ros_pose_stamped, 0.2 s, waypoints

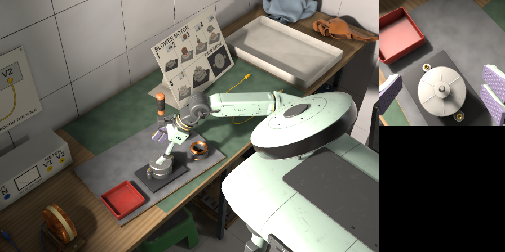R 630 63 990, 33 47 -82, 82 -58 0, 99. Base. Camera -247 676 2148, 54 -47 -70, -65 -76 0
pose: {position: {x: 0.6304, y: 0.0630, z: 0.9899}, orientation: {x: -0.847, y: -0.438, z: -0.268, w: 0.137}}
gripper: {position: 0.0986}
base: {forward: 0.0000, left: 0.0000, turn_left: 0.000}

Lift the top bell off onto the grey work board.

pose: {position: {x: 0.6304, y: 0.0630, z: 0.9814}, orientation: {x: -0.847, y: -0.441, z: -0.266, w: 0.135}}
base: {forward: 0.0003, left: 0.0004, turn_left: 0.000}
